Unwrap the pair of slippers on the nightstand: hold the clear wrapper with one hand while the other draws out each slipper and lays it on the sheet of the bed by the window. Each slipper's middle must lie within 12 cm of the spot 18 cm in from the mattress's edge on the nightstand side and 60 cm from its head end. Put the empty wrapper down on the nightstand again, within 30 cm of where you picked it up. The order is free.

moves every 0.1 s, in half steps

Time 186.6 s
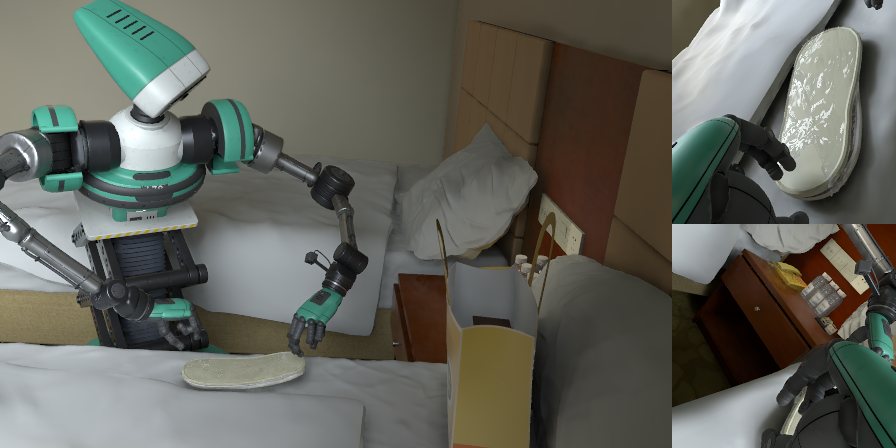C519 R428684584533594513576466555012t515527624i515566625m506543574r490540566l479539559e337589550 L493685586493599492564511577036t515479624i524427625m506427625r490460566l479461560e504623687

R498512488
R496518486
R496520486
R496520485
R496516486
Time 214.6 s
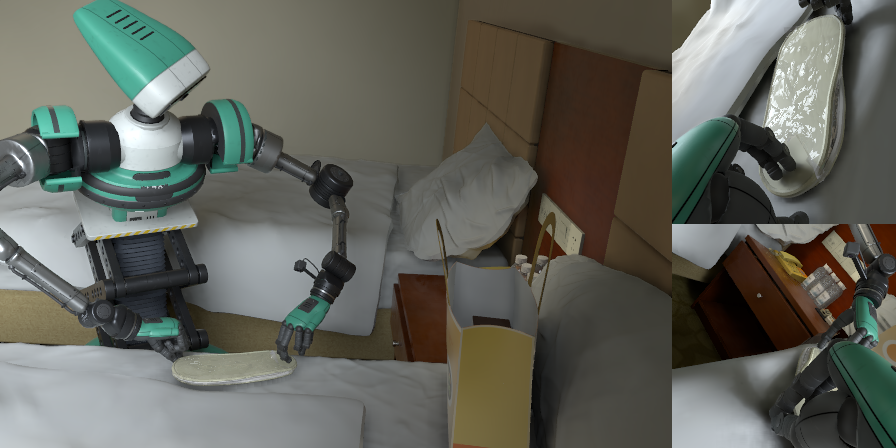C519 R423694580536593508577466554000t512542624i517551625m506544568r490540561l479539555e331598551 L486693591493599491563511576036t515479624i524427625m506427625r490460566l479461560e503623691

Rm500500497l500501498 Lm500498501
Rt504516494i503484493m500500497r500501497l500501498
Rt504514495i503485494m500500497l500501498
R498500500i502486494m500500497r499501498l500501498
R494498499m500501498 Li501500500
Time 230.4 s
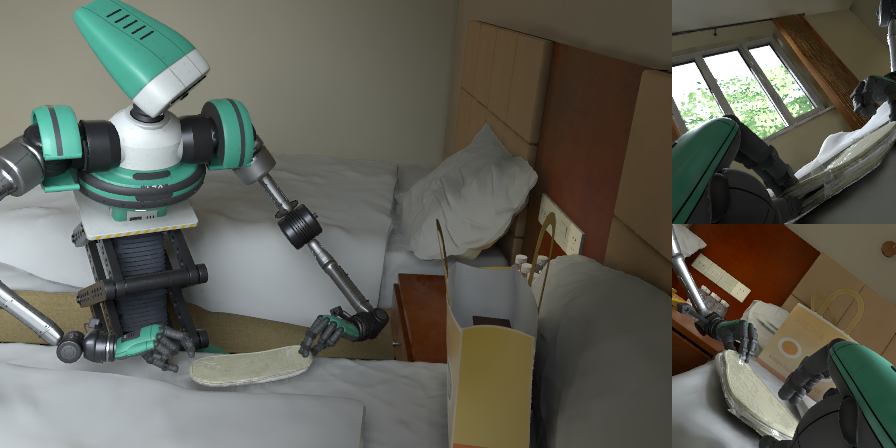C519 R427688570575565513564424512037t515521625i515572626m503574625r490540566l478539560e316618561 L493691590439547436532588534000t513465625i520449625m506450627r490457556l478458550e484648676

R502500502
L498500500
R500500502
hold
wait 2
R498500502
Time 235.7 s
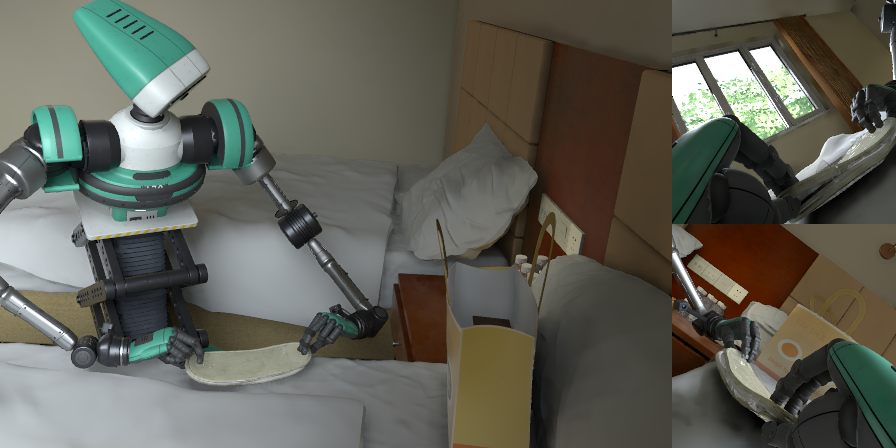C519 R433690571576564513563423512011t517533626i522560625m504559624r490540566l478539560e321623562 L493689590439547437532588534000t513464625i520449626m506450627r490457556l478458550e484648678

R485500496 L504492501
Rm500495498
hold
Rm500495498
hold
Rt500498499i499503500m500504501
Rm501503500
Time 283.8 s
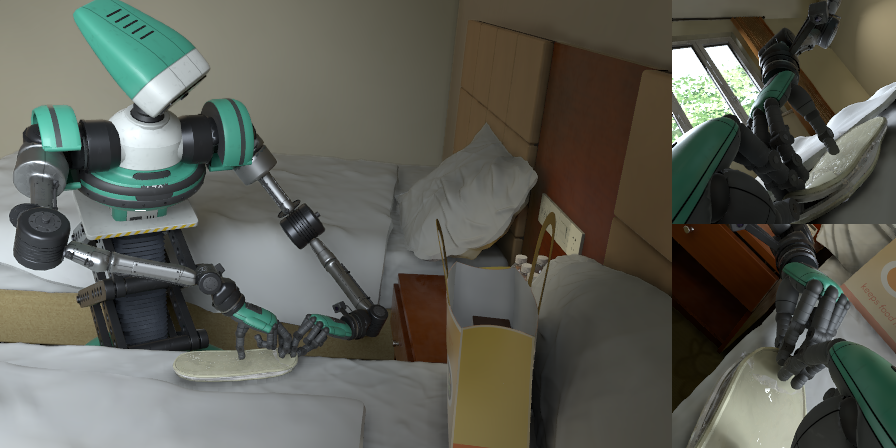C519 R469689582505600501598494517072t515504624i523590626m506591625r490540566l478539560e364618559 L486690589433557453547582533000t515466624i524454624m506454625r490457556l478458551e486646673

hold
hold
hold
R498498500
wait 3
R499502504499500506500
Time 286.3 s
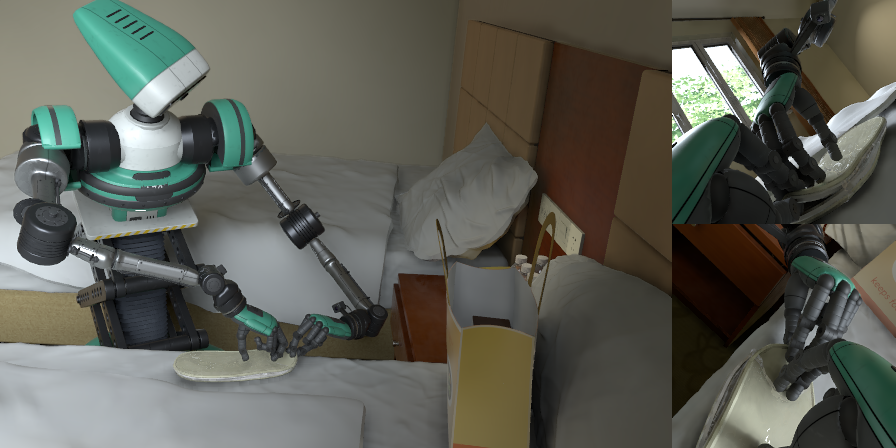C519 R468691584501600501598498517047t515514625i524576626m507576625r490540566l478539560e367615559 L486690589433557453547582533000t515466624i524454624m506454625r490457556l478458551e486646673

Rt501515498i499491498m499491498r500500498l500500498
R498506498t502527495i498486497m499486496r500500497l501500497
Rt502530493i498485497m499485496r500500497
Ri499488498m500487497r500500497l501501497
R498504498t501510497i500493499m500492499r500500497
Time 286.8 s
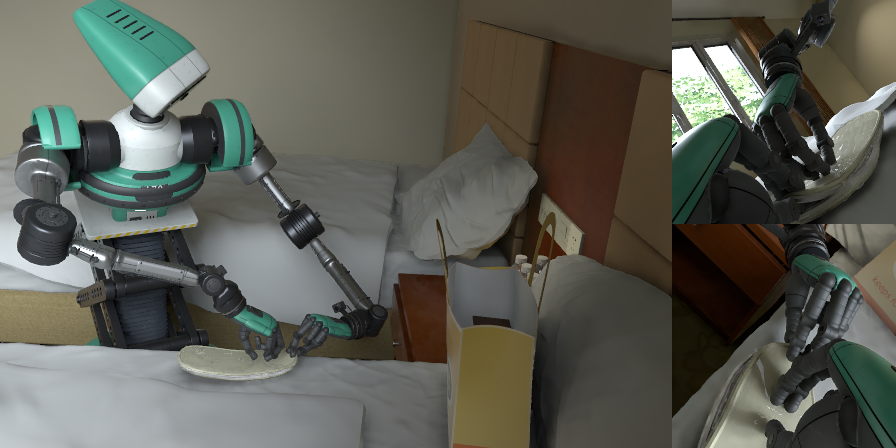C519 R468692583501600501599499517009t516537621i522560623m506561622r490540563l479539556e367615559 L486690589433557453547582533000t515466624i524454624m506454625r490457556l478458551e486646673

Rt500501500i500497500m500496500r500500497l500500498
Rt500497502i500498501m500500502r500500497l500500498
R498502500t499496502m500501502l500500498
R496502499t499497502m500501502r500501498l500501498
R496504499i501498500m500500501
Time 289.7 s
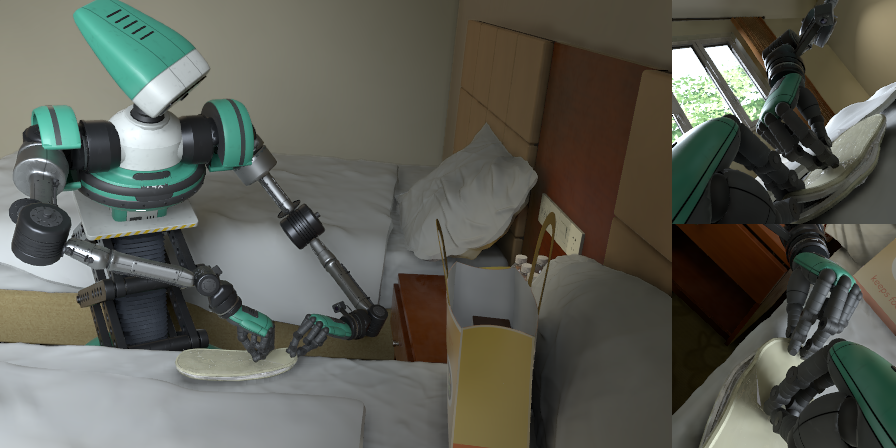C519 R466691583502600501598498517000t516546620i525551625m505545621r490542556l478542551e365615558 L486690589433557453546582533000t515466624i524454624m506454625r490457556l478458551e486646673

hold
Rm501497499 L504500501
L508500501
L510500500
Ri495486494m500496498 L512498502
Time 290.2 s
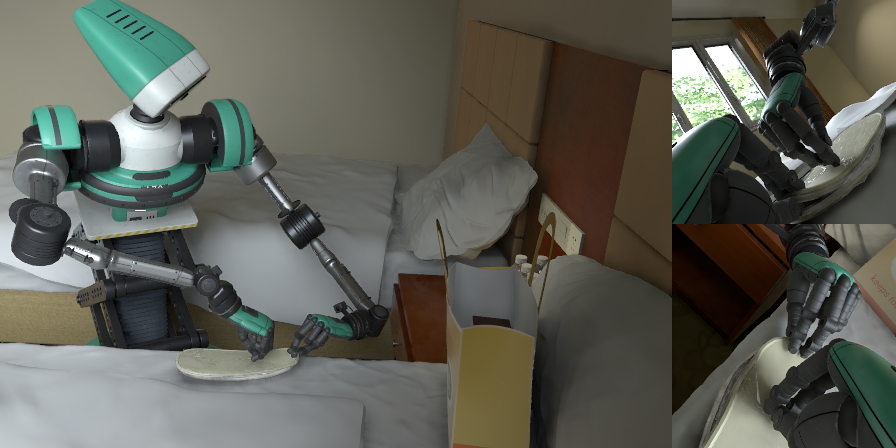C519 R466691583502600501599498517000t517549620i525551625m505542620r490543556l478542551e365615558 L487690589433557453546582533000t515466624i524454624m506453625r490457556l478458551e486646672

R496504501 L515498504m498513492
L517498503
R496504499498500502500t501515493i496484493 L516500501
L516498501
L517498503
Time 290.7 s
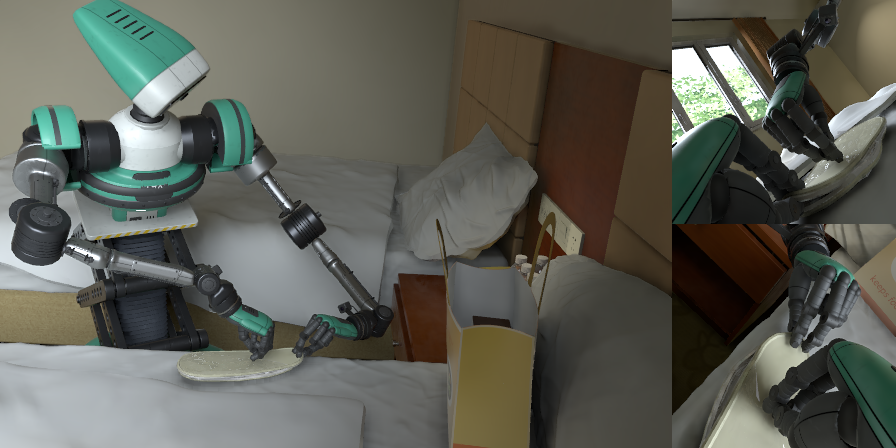C519 R466691583502600500599498517000t517551619i526552626m505540620r490543556l478542551e365615558 L490690589433557453546582533000t515466624i524454624m506453625r490457556l478458551e487645670

R496506501 L517498503
Ri493486494m500497498 L512498502
hold
Rm500497499
hold
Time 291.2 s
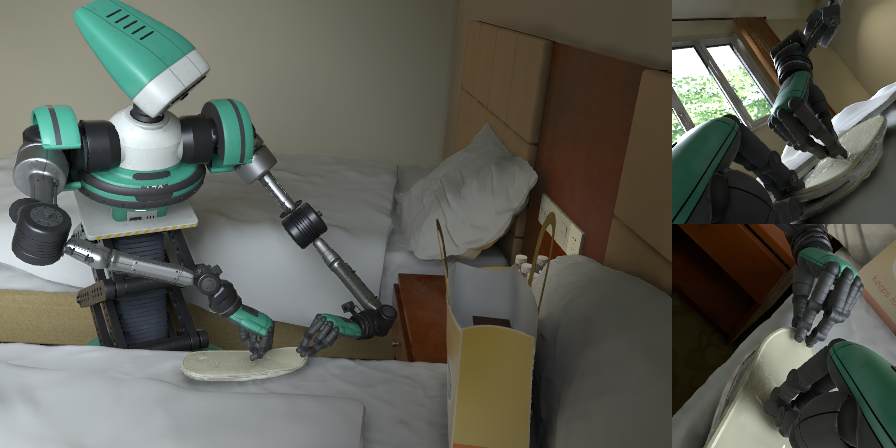C519 R466691583501600500598499517000t515551619i524551626m505539619r490543556l478542551e365615558 L492690590433557453546582533000t515466624i524454624m506454625r490457556l478458551e487644669

Ri495485493 L502500502
Rt503513493
R497500496t503508496i499488495m500503501r500500501l500500501
R497494496t502489503i504499499m500520507r500500503l500500503
R500490498t501467505i504521500m501534508r500498508l500499505
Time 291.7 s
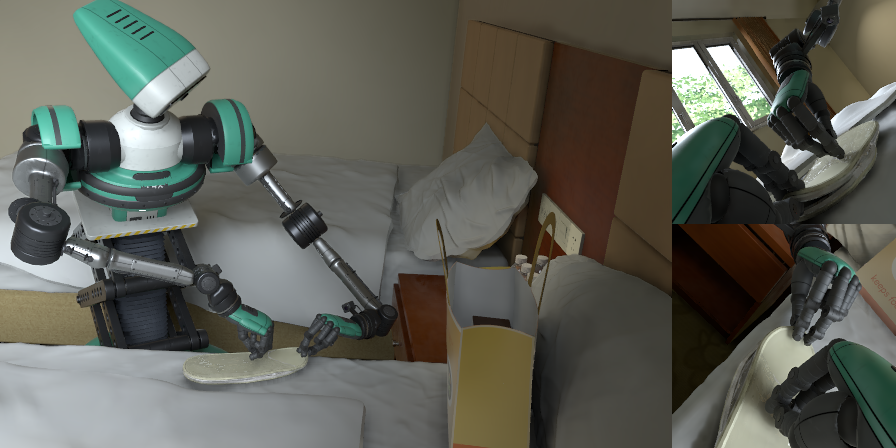C519 R465691583501600500599499517000t516550619i523555626m505542619r490542558l478542553e365614557 L492690590433557453546582533000t515466624i524454624m506454625r490457556l478458551e487644669

R500486500t500464505i501528500m501538507r500498506l501498504
R500482500t498468503i500526498r500499503l501499503
R500482500i500514498m501515500r500500502
R500484500i500504499r500500502l500500502 L500500500
R500486502r500500502
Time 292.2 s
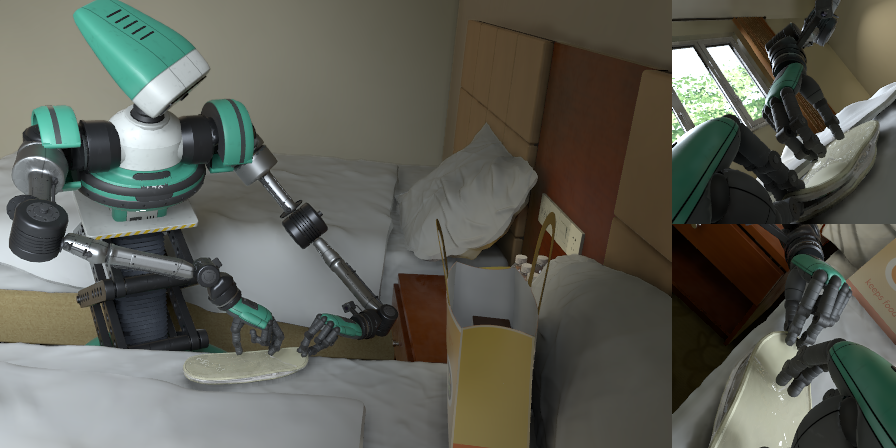C519 R465686583501600500599499517056t515512625i524583625m507582626r490541564l478540557e364612557 L492690590433557453546582533000t515466624i524454624m506454625r490457556l478458551e487644669

R500488500i500499501r500500502l500500502
R500490500
Ri500499500l501500501
Rl501499501
hold
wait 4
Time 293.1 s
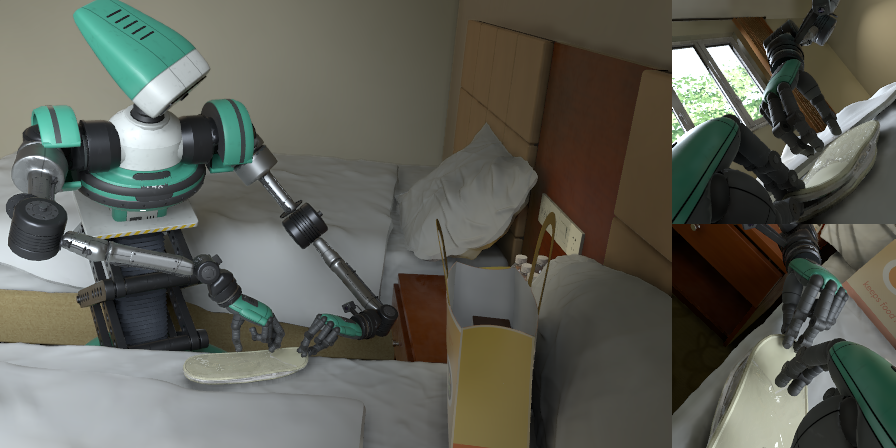C519 R465685583501600500599499517056t515511624i524582625m507582625r490541566l479539560e364612556 L492690590433557453547582533000t515466624i524454624m506454625r490457556l478458551e487644669

R504500501t500503500i500497500m500496500
R510502502500498502500t500509500i500491500m500491500
R519504503499498504500t500512500i500488500m500488500
R521504505499498504500t500511500i500488500m500488500
R523506505499498504500t500509500i500495500m500494500
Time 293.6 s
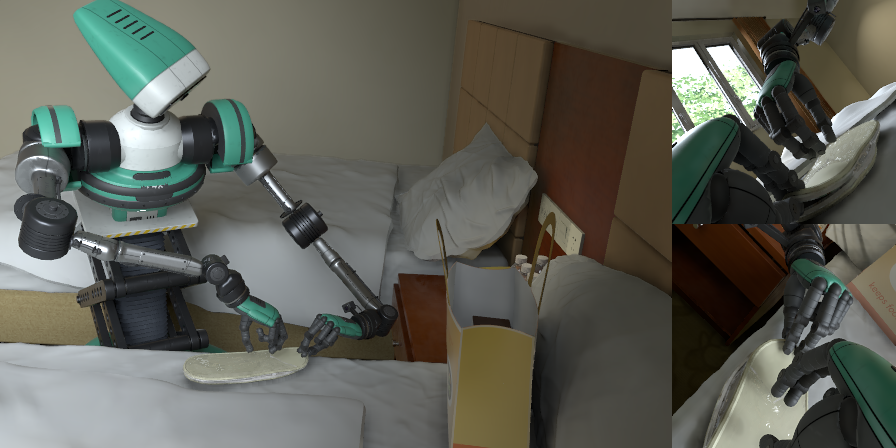C519 R469686583498600499598502519030t515523625i524569625m507568626r490541566l479539560e368612558 L492690590433557453547582533000t515466624i524454624m506454625r490457556l478458551e487644669

R523506503499500504500t500503500i500496500m500496500
R521508503499500504500i500499500
R515510504t501505499i500496500m500496499r500500499l500500499
R509512503500500502500t500502500i500499500m500500499r500499500l500500499
R504512501m500501500l500500501
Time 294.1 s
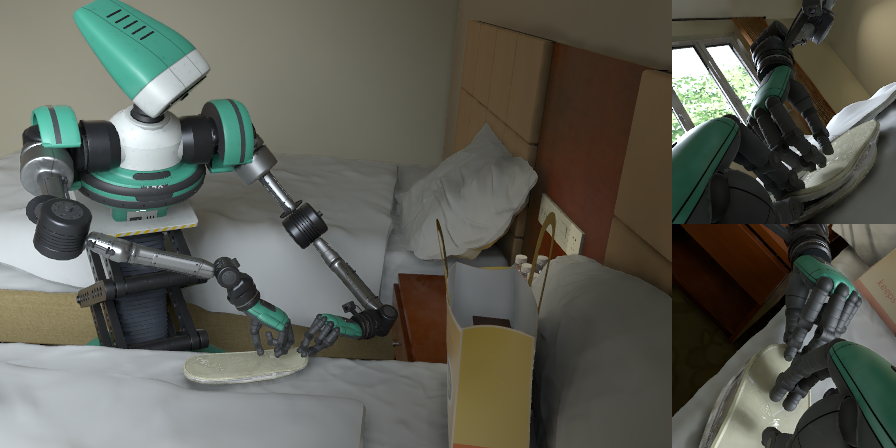C519 R473689584495600499598505519022t515528624i524565625m507565625r490540566l479539559e374613561 L492690590433557453547582533000t515466624i524454624m506454625r490457556l478458551e487644669

R502510500t500499500r500500501l500500501
R500510500
R500508500
R500508500
R500506500
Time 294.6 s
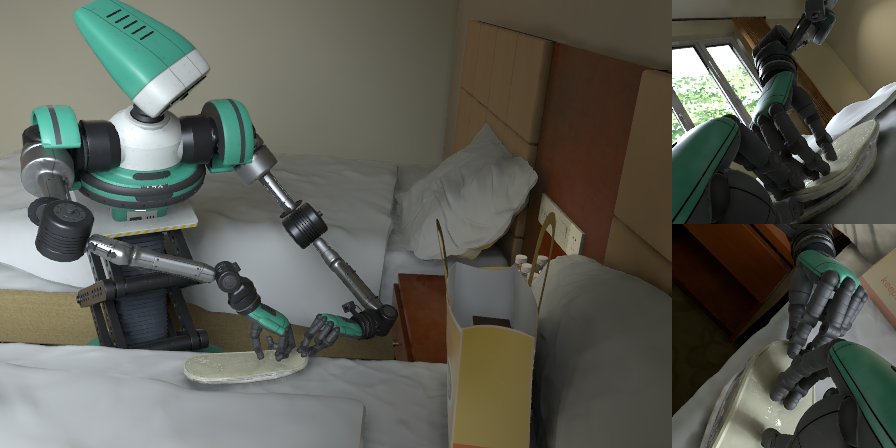C519 R473691584495600499598505519023t515527624i524566625m507566625r490540566l479539560e375614561 L492690590433557453547582533000t515466624i524454624m506454625r490457556l478458551e487644669

R498506500
R498504500i500501500
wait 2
R494504499
R487504496m499501501
R483504495
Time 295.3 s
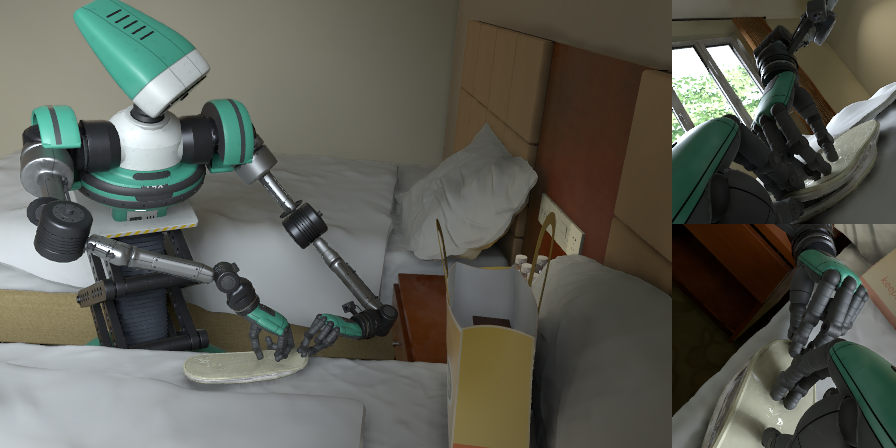C519 R473691584496600499598504519023t515528624i524567625m506567625r490540566l479539560e374614561 L492690590433557453547582533000t515466624i524454624m506454625r490457556l478458551e487644669

R481504493t500498501
R481504493
R481504493
R479504493m501498499
R479504493m501497499
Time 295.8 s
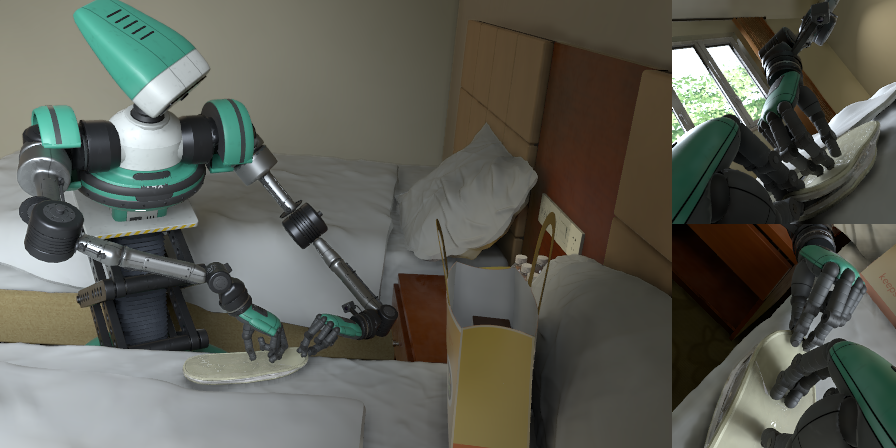C519 R469691583496600499598504519025t515528625i524567625m506569626r490540566l479539560e370613559 L492690590433557453546582533000t515466624i524454624m506454625r490457556l478458551e487644669

R479506495m500496499
R479506493i500498500
R479506493m500495499
R479506493m500494499
R479506493i499496500
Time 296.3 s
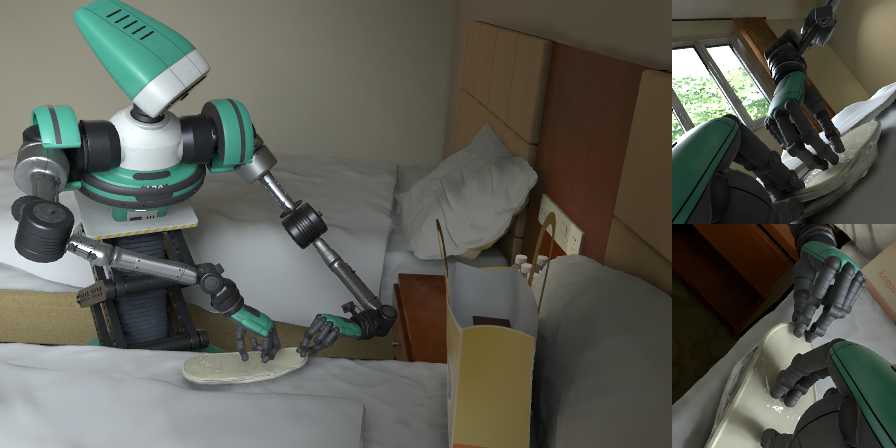C519 R465691582496600499598504519027t515527625i524569626m507570626r490540566l479539560e366613557 L492690590433557453546582533000t515466624i524454624m506454625r490457556l478458551e487644669

R477506494m500493498
R476506492t499499499i499495499m500492497
R476506492i499494498m499491497
Ri499493498m499491497 L504498501
Rm499491497
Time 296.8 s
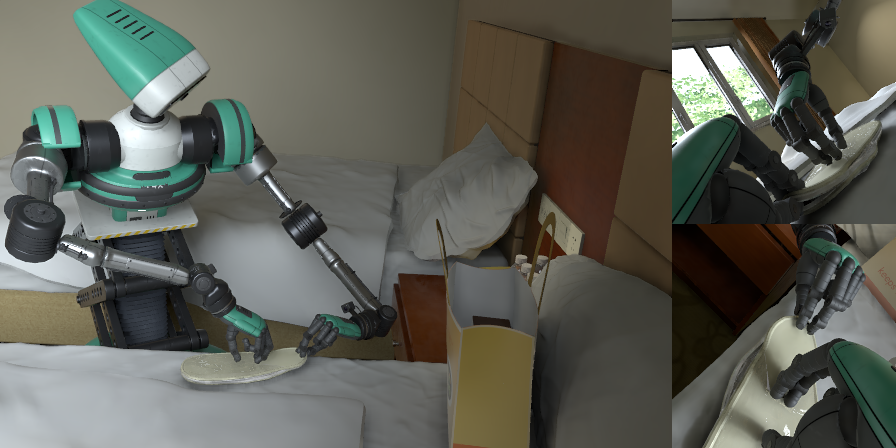C519 R461691581497600499598504519027t514527624i524568626m506569626r490540566l479539560e363613556 L492690590433557453546582533000t515466624i524453624m506453625r490457556l478458551e487644669

Rt501502500m500495498r500500499l500500499
Rt501508498i500493498m500494498r500500497l500500498
Rt502514497i499491498m500492498l501500497
R491504495i499491498m499491497r500500497
Rr500500497l501501497
R489502496t499489503i500501500m500499500r500500502l500500502
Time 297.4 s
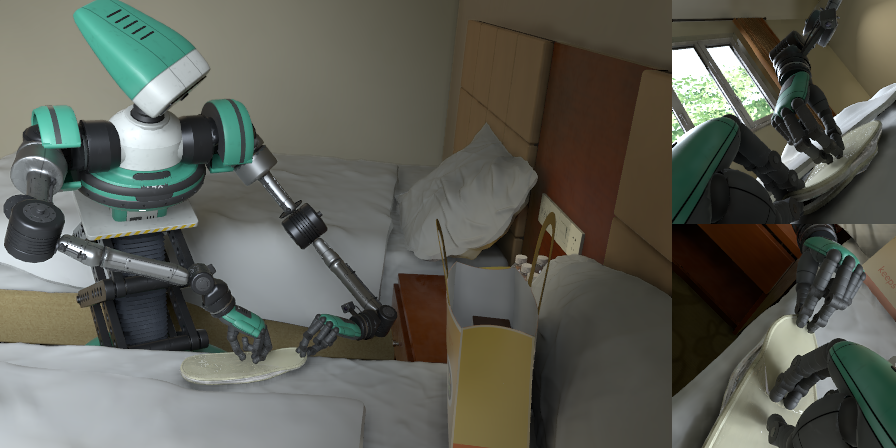C519 R461691580496600499598504519011t517540621i524565625m506566625r490540562l479539556e362613556 L492690590433557453546582533000t515466624i524453624m506453625r490457556l478458551e487644669

R487502496i500502500r500500502l500500502
R485502494
Rr500500502l500500502
R491504497i500496499m499494498l500500501
Ri500495499m499492498
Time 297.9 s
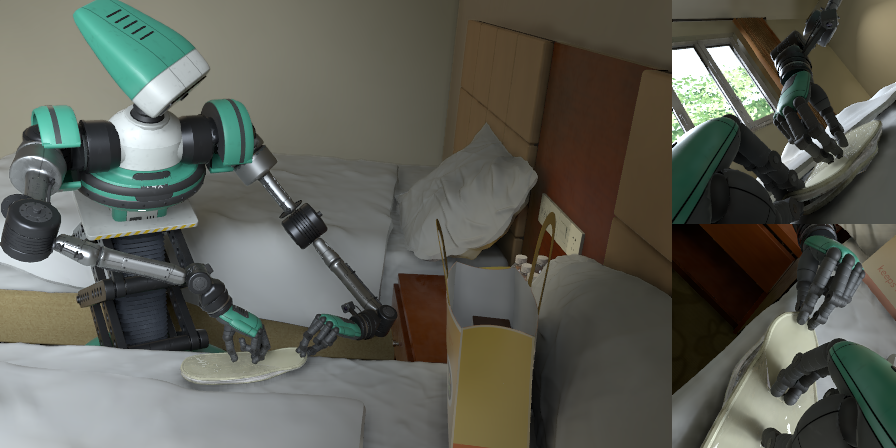C519 R459690580496600499598504519028t515528624i524570626m506571626r490540566l479539559e361612556 L492690590433557453546582533000t515466624i524453624m506453625r490457556l478458551e487644669

Ri499494499m499491498
R500500500500500500500i499493499 L500500500500500500500
Rm500491498
Ri500494499m500492497
Ri500495499m500493497
hold
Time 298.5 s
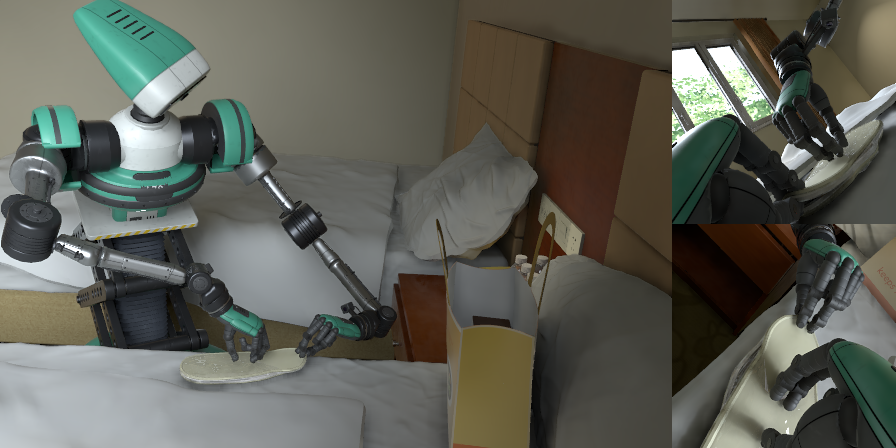C519 R460690580497600499598503519022t515527624i524567626m506563624r490540566l479539559e361612556 L491690589433557453546582533000t515466624i524454624m506454625r490457556l478458551e487644668

Rm500501500 L502498502
Rm500505502
R498500498
Rm500503501
hold
R500500498
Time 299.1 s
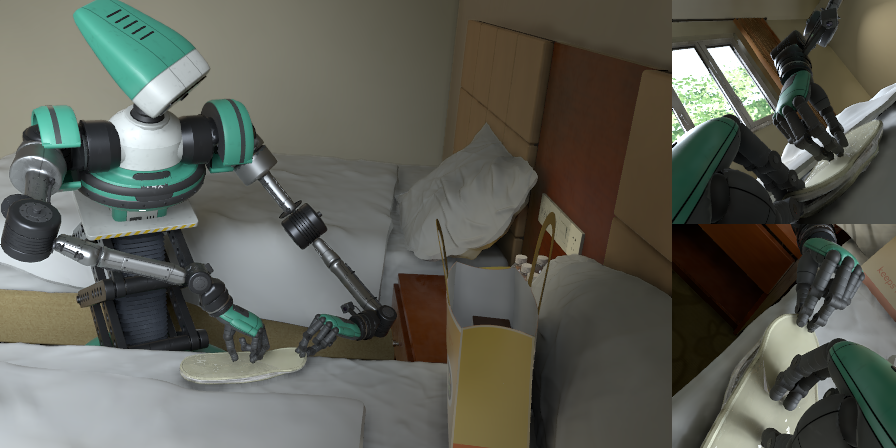C519 R459690580497600499598504519023t515528624i524566626m506566625r490540566l479539559e361612556 L491690589433557453546582533000t515466624i524454624m506454625r490457556l478458551e487644669

R506500501499500504500
R515500504i499495498
R521500507
R521498507i499497499
R523492506i499499500
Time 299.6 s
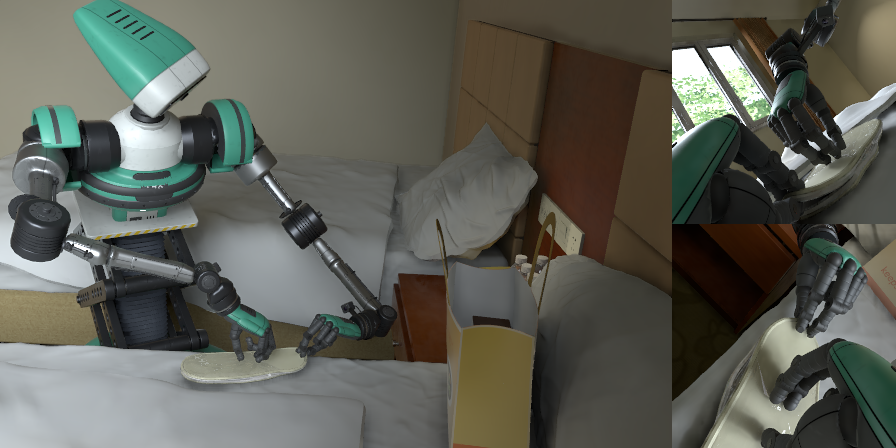C519 R463690581494600499598506519022t515527624i523563624m506566625r490540566l479539559e365612557 L492690590433557453546582533000t515466624i524454624m506454625r490457556l478458551e487644669

R521486505i500500501m500501501
R515480504i500502501
R502480502i501503501
R483484497502500498500i501503501
R466492491501500494500
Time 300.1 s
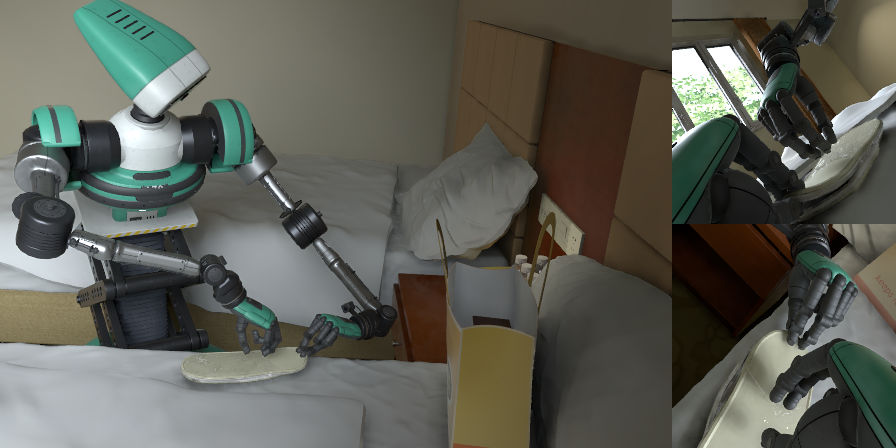C519 R465686582495600499598505519023t515527624i524565625m506567626r490540566l479539559e366611557 L492690590433557453546582533000t515466624i524454624m506454625r490457556l478458551e487644669

R453494485502498490500i500501500
R445494484502498488500
R441492483502498488500e429486485
R439492485502498490500e435468484
R441490483504498489500e439460487
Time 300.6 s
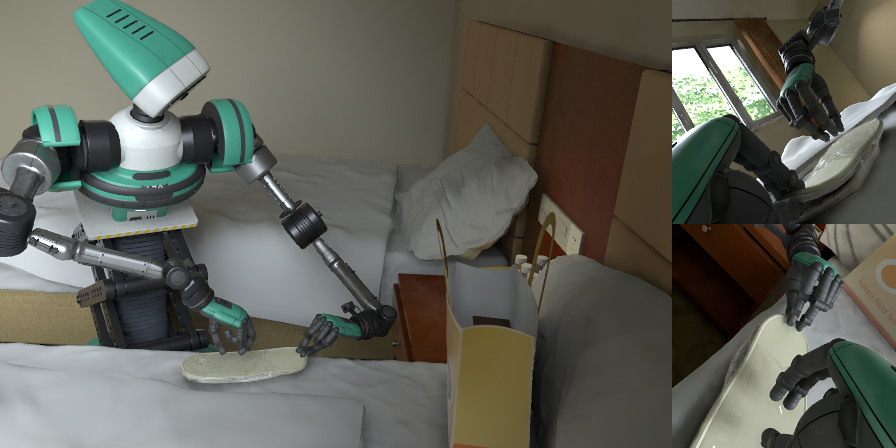C519 R451684578506600500598494521024t515527624i524566625m506567626r490540566l479539559e349608552 L492690589433557453546582533000t515466624i524454624m506454625r490457556l478458551e487644669

R445492484504498489500e444462491
R453492485502498490500e457464495
R462496490501498494500e471470496
hold
R494500499
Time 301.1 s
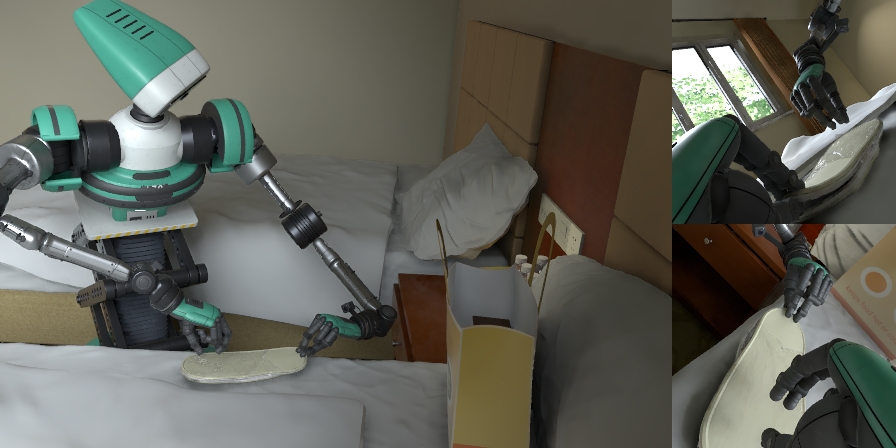C519 R441683574513599502597487522024t515527624i524566625m506567626r490540566l479539559e339600551 L492690590433557453546582533000t515466624i524454624m506454625r490457556l478458551e487644668

hold
hold
L500494500
L500490500
L500488500
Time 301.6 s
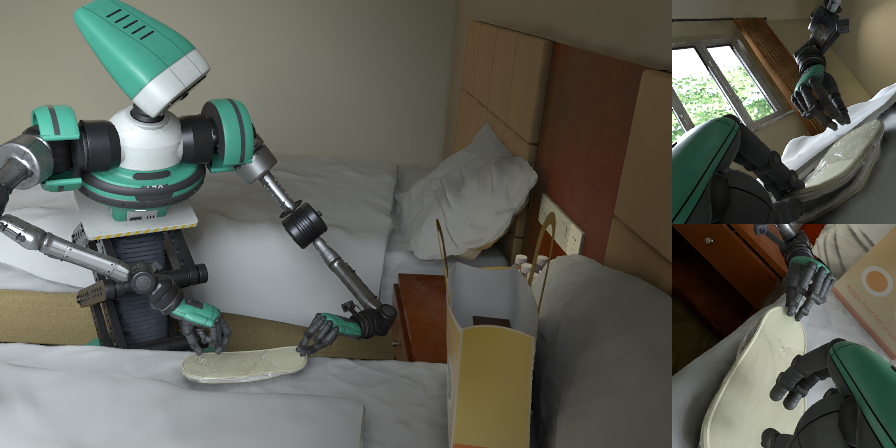C519 R441683574513599503597487522024t515527624i524566625m506567626r490540566l479539559e339600551 L492690589433557453546582533000t515466624i524454624m506454625r490457556l478458551e487644669

L500488502
L500486502
L500488500
L500488500
L500488500
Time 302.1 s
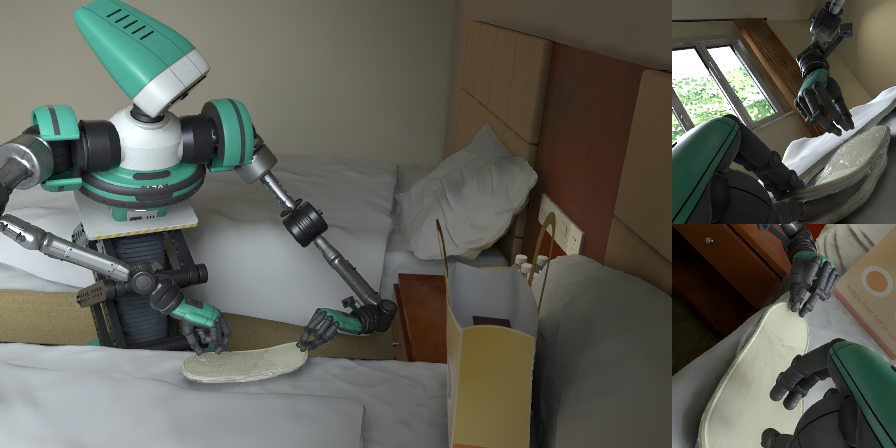C519 R441683574513599503597487522024t515527624i524566625m506567626r490540566l479539559e339600551 L492686589433557453546582533000t515466624i524454624m506454625r490457556l478458551e488644672

hold
L500496500
hold
hold
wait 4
R515500504500500502500e524492496 L500504500t504467485i494515492m498515490
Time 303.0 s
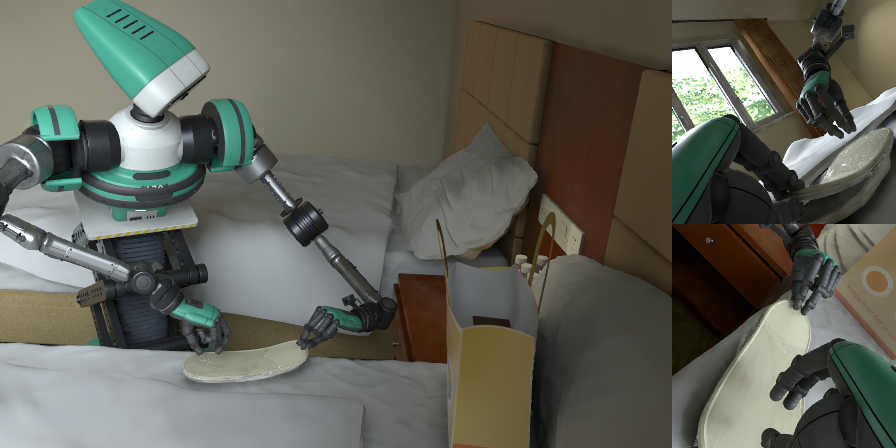C519 R441683574513599503597487522024t515527624i524566625m506567626r490540566l479539559e339600551 L492685589433557453546582533000t515466624i524454624m506454625r490457556l478458551e488644673

R532500509499500504500e548484497 L500506500t505461480i493518491m497518488
R546502511497502509500 L500510500t505460479i493518490m497518487
R553500514498502510500 L500508500i493519490
R557502515500502510500 L498510502
R559500515497502509500 L500508500
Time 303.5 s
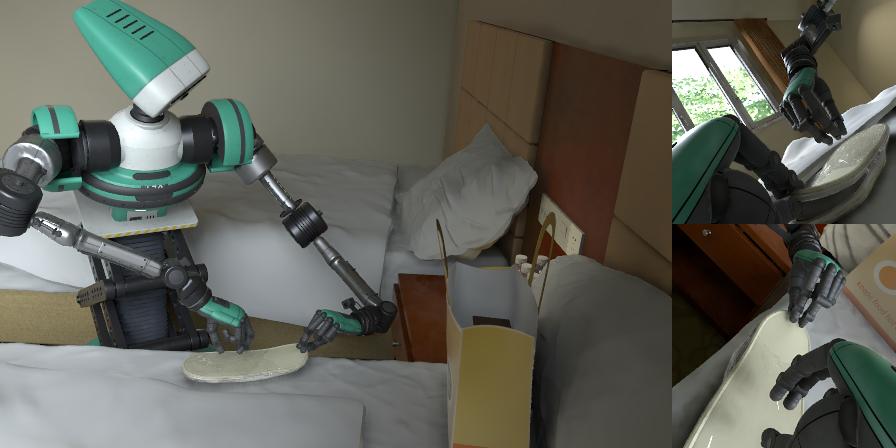C519 R454684578505600502598495521024t515527624i524566625m506567626r490540566l479539559e354598551 L492688590433557453546582533000t515465624i523454624m506454625r490457556l478458551e487644671

R559502515498502510500 L500508500
R559502515498502510500 L498506500
R557502513497502509500 L498504502
R551504514497502509500
R540508512497502507500 L500500500
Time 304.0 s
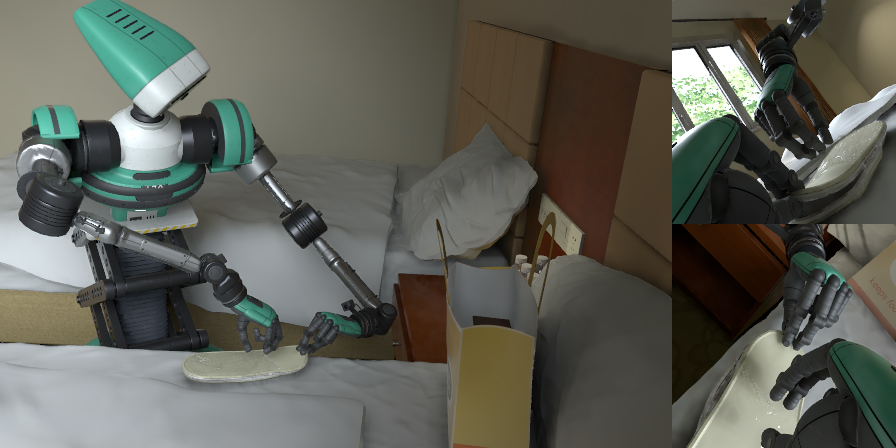C519 R468685582496600500598504519024t515527624i524566625m506567626r490540566l479539559e372599556 L492689590433557453546582533000t515465624i523454624m506454625r490457556l478458551e487644670

R528512508499500504500
R514516502
R506518499
R500518502
R500514500
